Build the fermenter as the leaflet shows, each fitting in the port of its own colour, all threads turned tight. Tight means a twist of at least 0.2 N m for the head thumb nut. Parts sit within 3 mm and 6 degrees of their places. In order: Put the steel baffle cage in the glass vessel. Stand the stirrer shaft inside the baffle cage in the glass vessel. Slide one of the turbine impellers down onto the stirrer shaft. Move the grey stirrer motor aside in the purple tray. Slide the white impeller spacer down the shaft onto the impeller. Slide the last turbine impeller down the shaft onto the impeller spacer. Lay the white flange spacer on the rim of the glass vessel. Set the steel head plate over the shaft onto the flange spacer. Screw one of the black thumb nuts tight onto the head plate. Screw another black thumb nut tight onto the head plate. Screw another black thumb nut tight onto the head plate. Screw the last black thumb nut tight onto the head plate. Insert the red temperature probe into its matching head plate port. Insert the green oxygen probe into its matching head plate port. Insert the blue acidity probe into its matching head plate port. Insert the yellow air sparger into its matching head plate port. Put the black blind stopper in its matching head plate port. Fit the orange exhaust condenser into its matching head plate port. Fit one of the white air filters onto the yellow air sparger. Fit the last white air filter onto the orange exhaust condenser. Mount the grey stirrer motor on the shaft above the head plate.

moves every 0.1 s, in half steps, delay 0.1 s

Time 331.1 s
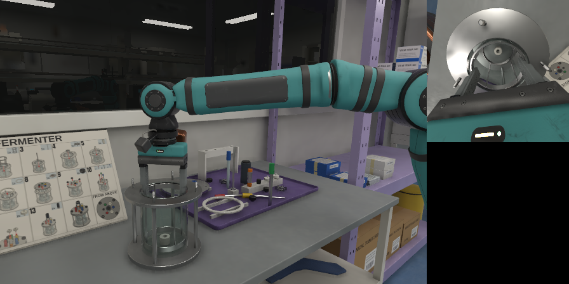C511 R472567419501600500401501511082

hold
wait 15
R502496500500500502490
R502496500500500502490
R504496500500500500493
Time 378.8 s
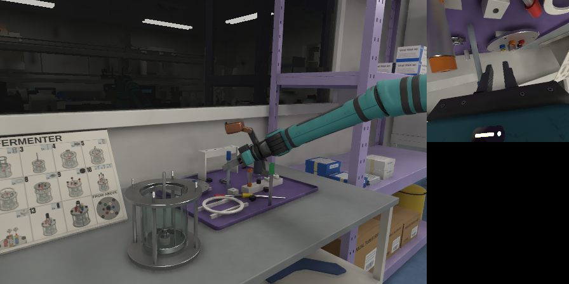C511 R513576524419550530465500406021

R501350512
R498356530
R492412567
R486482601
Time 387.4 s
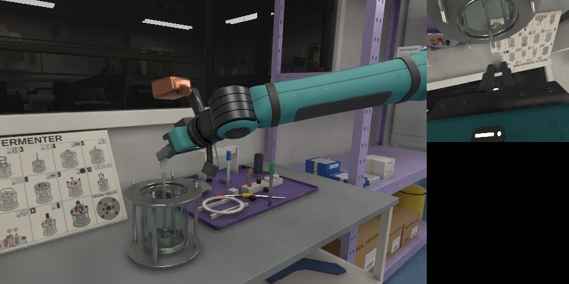C511 R472542420432550554438500422017

R504512500
R504512500
R502512500
R502512500
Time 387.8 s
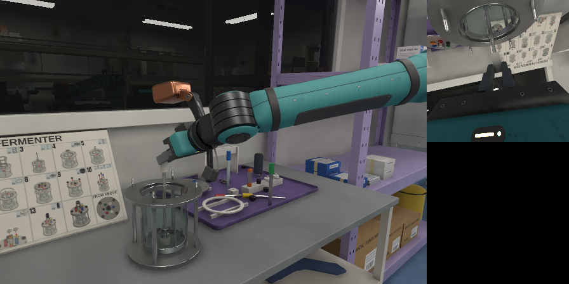C511 R472545420432550554438500422017

R502512500
hold
R504502500
hold
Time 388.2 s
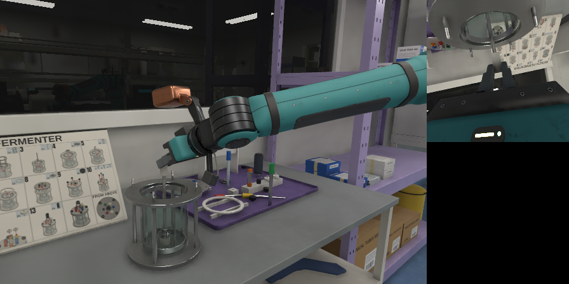C511 R472547420432550554438500422017

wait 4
R504496500
hold
hold
R504516500
R504536500
R502556500
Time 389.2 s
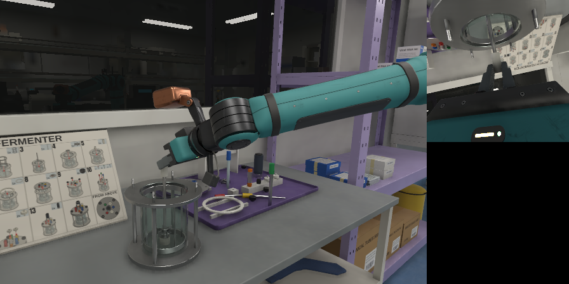C511 R472548420432550554438500422017

R502566500
R502568500
R504564500
R504552500
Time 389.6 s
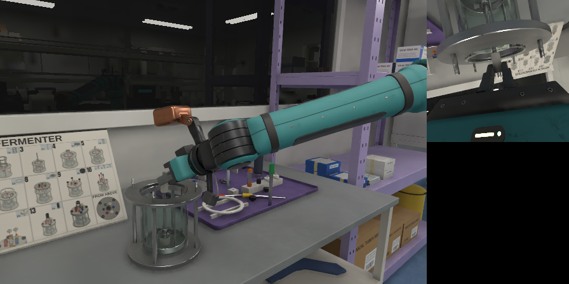C511 R472559420432550554438500422017

R504536500
R502520500
hold
hold
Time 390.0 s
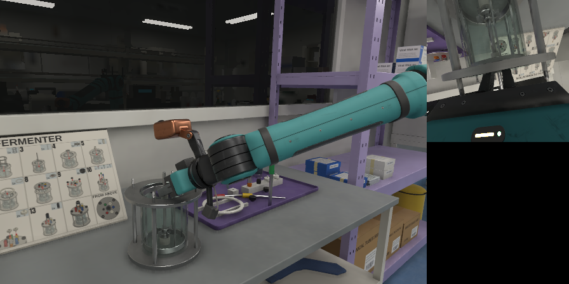C511 R472565420432550554438500422017

hold
hold
R504496500500500502510
R504496500502500502509
hold
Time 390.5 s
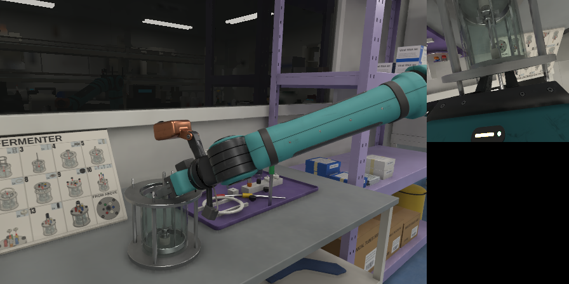C511 R472565420432550554438500422026

R502498500500500500500
R502484500
R502458500
R504418500
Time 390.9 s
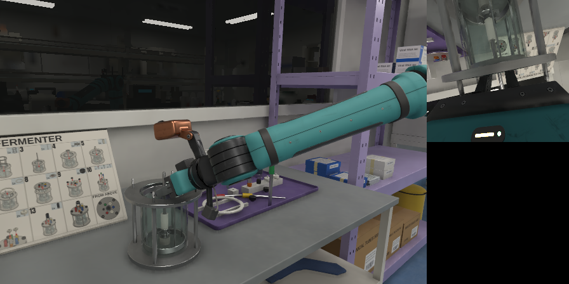C511 R472564420432550554438500422026

R504380500
R507360514
R514358541500496498500
R524380573496488494500
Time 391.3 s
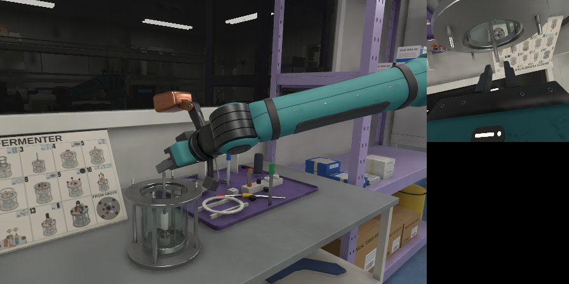C511 R472547421432550554438500422026

R532412598491478488500
R537444610489470483504
R535470610489466481500
R536484604489464479500
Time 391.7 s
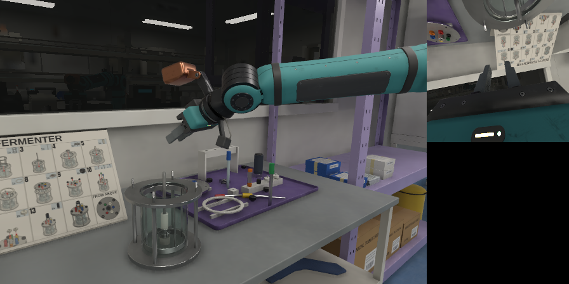C511 R477534436431558543447500415030

R536492600489460479504
R538498604488456475500
R539502612490454473504
R543508624492450468500
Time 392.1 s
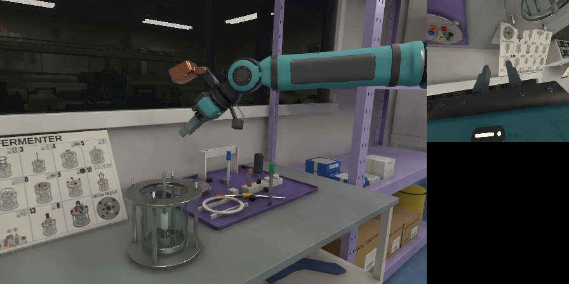C511 R483533453432570524467501406038

R548512633492446464503
R554510643496442462500
R557512649498440460504
R559512651502440460500
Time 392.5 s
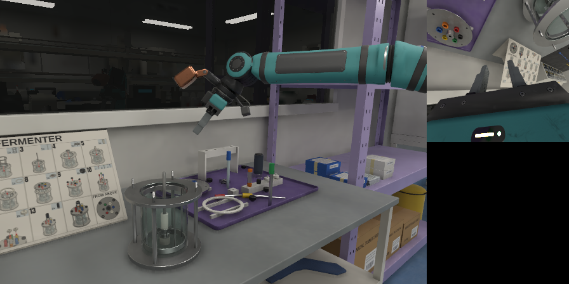C511 R490535475444583502497501400045

R559512655506442458504
R559512655510442459500
R559512657512442459504
R561514659516442459500
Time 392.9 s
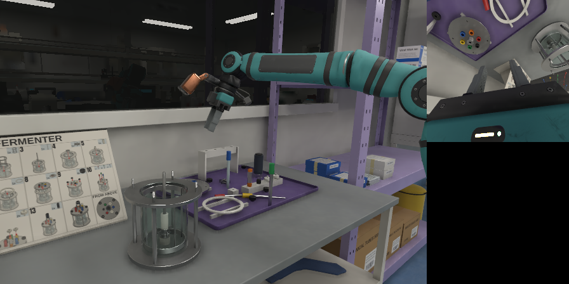C511 R499537500464593490530501405053

R562518661518442461503
R560524661522444463500
R558534661522446467500
R551554651520456473500
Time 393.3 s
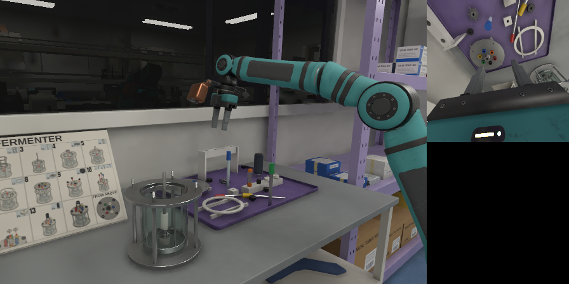C511 R508540526487599492559501419056

R546576638519466479500
R534606602513480485500
R522632561
R510650527504496496500
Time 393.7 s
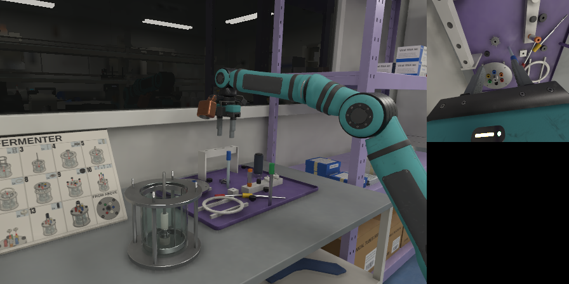C511 R515554547499600499573500432056

R502656508
R502644500
R500624498
R502596498
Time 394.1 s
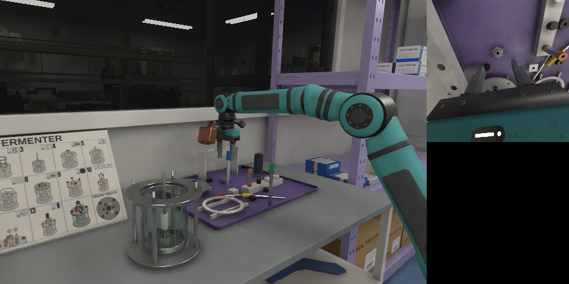C511 R515578549500600499574499433056

R502568498
R502542498
hold
hold
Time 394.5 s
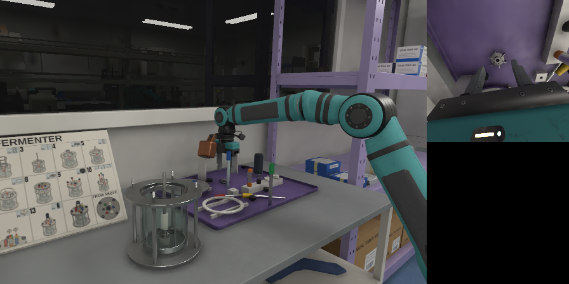C511 R515590549500600500574500433056

hold
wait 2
R500516498
R500534498
R500550498
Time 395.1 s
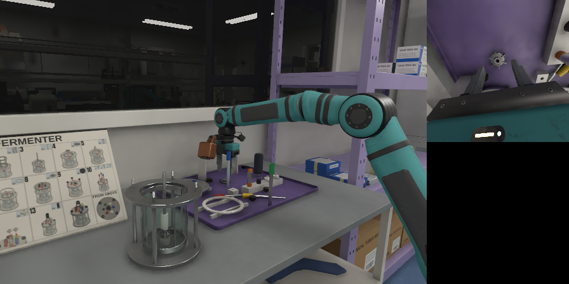C511 R515591549500600500574500433056

R500552500
R500546500
R502534500
R502520498
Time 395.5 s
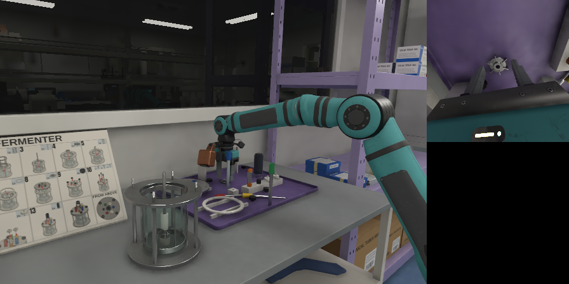C511 R515599549500600500574500433056

hold
hold
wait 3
R502498500500502500460
R502496500500502500460
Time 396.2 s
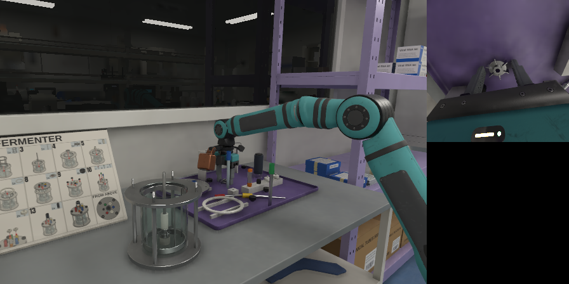C511 R515602549500600500574500433056

R502496500500500500460
hold
hold
R500498498502500500460
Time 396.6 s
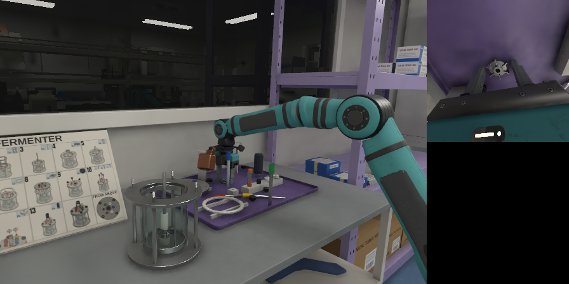C511 R515602549500600500574500432050

R500498498502500500463
hold
hold
hold
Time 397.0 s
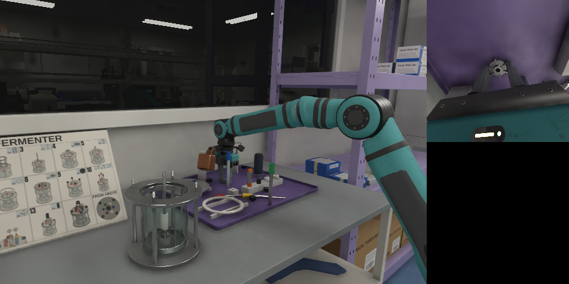C511 R515602549500600500574500432036

R502484500
R502456500
R502416500
R502378498
R502350498
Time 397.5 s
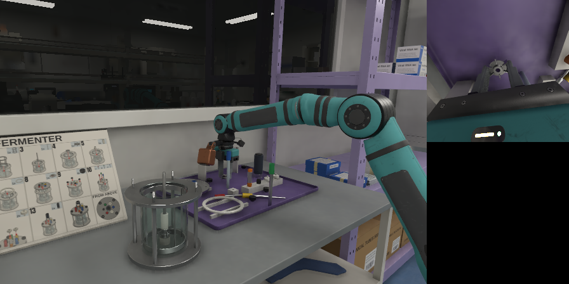C511 R515594549500600500574500433036

R502336498
R499332490
R494336474
R485352443
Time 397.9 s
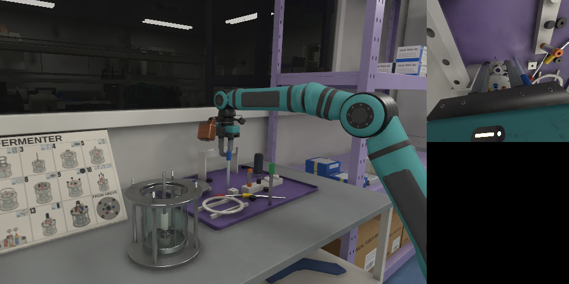C511 R515569549500600500574500433035

R472376405500502500500
R463406374
R455432354
R451454347498502500500
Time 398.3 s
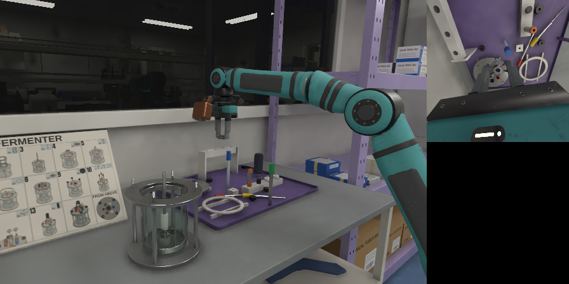C511 R510550534500600501573500432035

R451468341
R450478339
R450482337498502502500
R450484337
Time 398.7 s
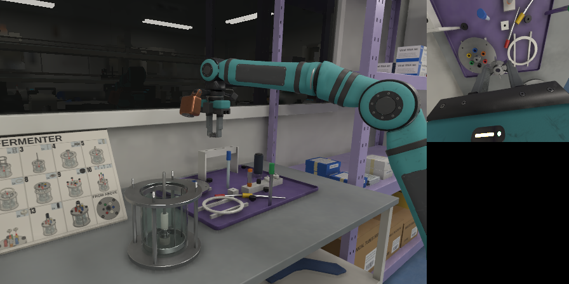C511 R502545508500600500573500431035

R450484339500502502500
R450484339500502500500
R450484339
R450484339498502500500
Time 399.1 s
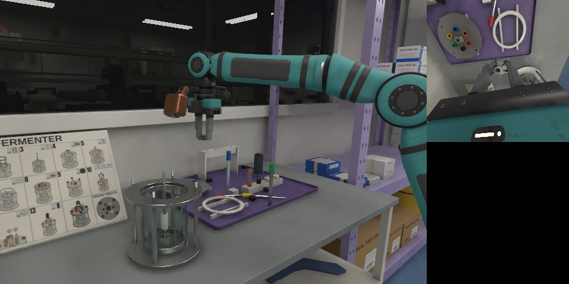C511 R493542482500600501572500430035

R448486339498502502500
R448486339498502502500
R450486337498502502500
R450488339
